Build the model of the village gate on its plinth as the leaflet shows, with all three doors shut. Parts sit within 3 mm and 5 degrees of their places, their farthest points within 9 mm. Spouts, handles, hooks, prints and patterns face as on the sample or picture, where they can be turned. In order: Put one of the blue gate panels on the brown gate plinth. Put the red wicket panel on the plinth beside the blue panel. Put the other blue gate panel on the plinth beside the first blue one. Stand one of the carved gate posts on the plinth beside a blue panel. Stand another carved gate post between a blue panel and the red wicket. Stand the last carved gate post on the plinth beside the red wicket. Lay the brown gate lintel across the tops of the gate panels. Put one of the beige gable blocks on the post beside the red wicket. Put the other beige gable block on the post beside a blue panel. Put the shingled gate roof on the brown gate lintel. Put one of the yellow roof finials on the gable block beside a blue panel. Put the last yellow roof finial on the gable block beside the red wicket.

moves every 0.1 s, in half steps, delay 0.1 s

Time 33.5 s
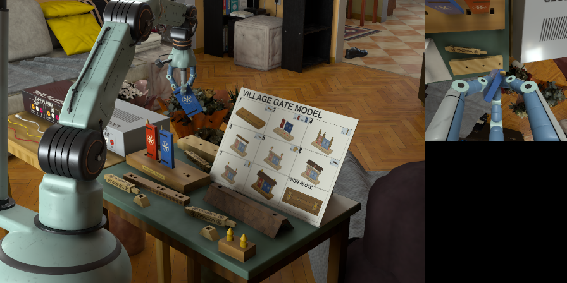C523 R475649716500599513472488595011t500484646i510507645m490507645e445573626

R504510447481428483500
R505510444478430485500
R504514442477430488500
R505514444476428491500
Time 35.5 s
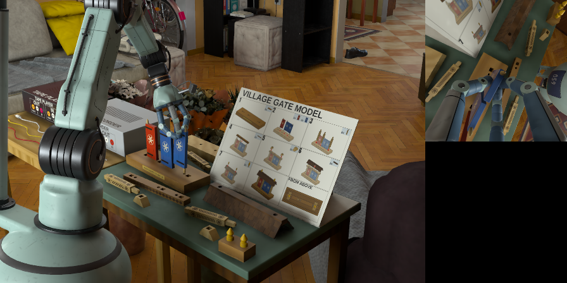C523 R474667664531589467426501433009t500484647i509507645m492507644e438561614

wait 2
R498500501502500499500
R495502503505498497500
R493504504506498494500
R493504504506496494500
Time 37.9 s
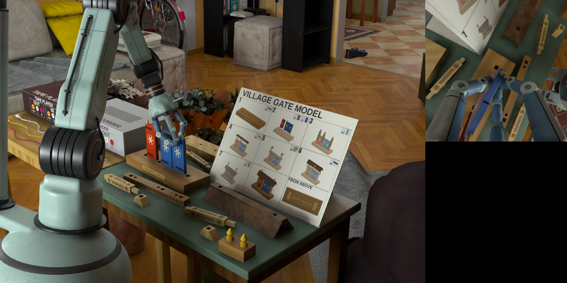C523 R472673666537589474429510431010t500484647i509507644m492507644e437562615

R500500500t500494500i510504502m489504502
Rt500494500i510504502m489504502
Rt500497500i505502501m494502501
hold
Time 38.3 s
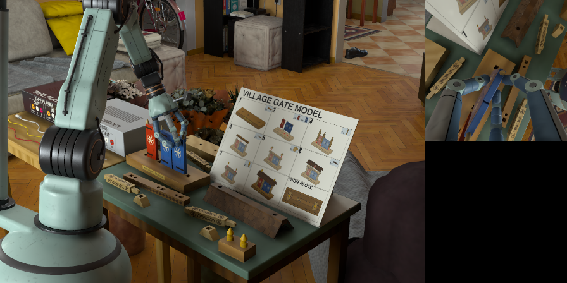C523 R472673666537589474429510431029t500477646i519511647m481511646e437562615

Rm500500501
Rm501500500
Rm501500500
R500496500t500504500i497498500m504498500
R500480500t500503499i496497498m505497498
R498460497t500503500i497498500m503498500
R491444480502504499500t500502499i496498498m504498498
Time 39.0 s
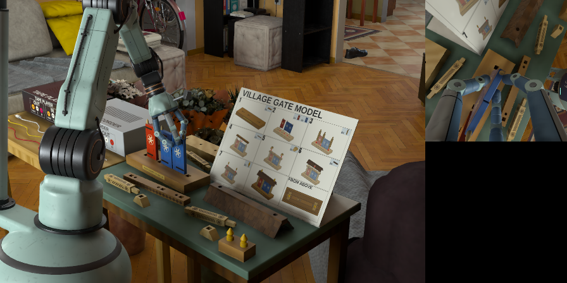C523 R472670666537589474429510431022t500480646i517509646m484509646e436560613

R482436457502510496500t500499501i501501501m499500501
R472436428506518494500t500503499i497498498m504498498
R465440407511526491500t500499501i502501501m499501501
R474452395515534489500t500503499i497498499m503498499
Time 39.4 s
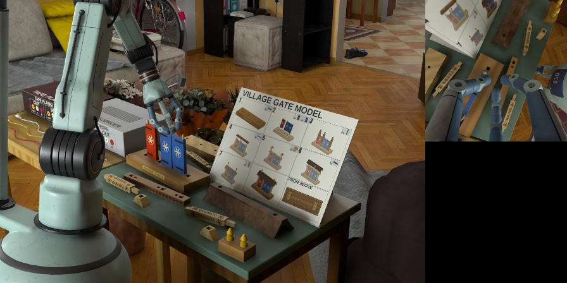C523 R467657654538589475423515438018t500482646i515508645m486508645e432550595

R491466392515538487500t500499500i501501501m498501501
R522486395517544486500
R554504402517548486500t500499501
R578520416517548486500
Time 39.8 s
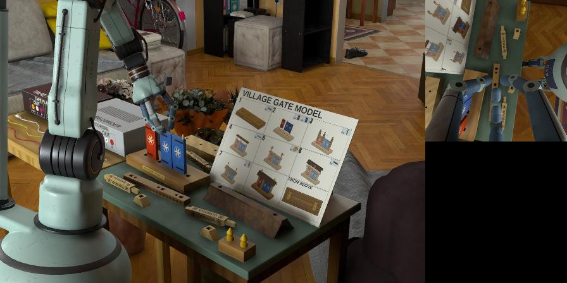C523 R469651631539589475411530467019t500482646i515509646m485509646e428545576

R592532427519546485500
R596542433519544485500
R595550436517542486500
R590562436517540486500
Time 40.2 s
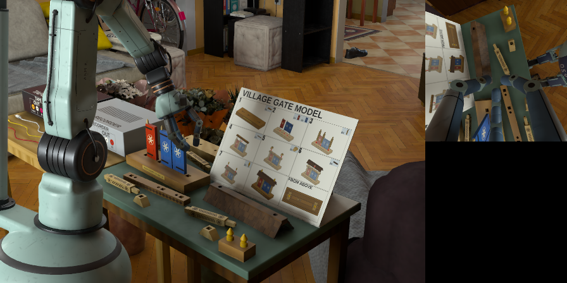C523 R488658615539588474409541503020t500482647i516509646m485509646e429545577

R584572438517540486500
R571582439517536486500
R560592440515532487500
R548594447512528489500
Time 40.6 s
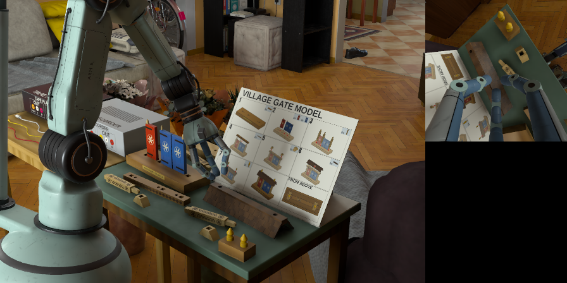C523 R506675601540588474418547534020t500482647i516509646m485509646e442550587

R538588457508522491500
R523570473506512494500
R513552486
R504528495502500499500
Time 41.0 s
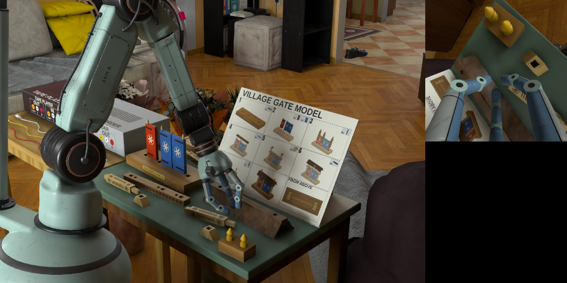C523 R512692593540588474426548547020t500482647i516509646m485509646e457557595

hold
hold
hold
hold
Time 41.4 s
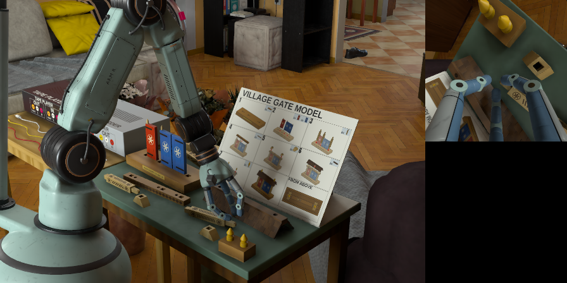C523 R513694593541588474426548547020t500482647i516509646m485509646e458558595

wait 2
R503514501
R504526502
R504534502
R501534502
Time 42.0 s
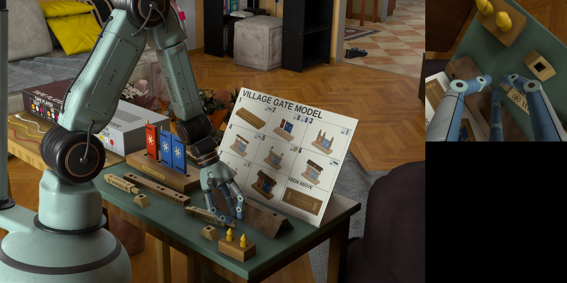C523 R513698593540588474426548547020t500482647i516509646m485509646e462561598

R501520502
hold
R500500500
hold
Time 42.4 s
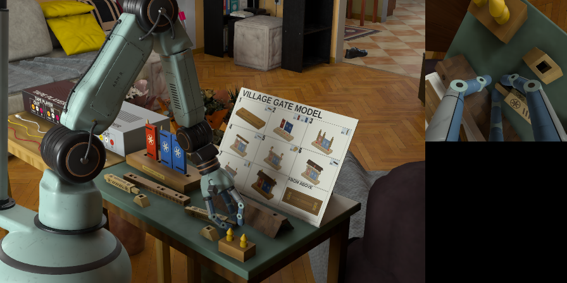C523 R513702593541588474426548547020t500482647i516509646m485509646e464563599

Rt500505500i497498501m503498501
hold
Rt500505500i496498500m504498500
Rt500501499i498499499m502499499
Rt500503499i496498498m504498498
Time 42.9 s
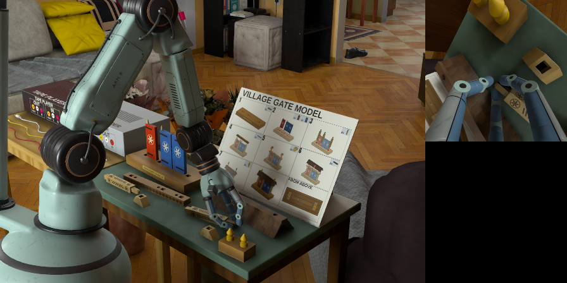C523 R513702593540588474426548547012t500487646i513507646m488507647e464563599

hold
Rm504498498
hold
hold
hold
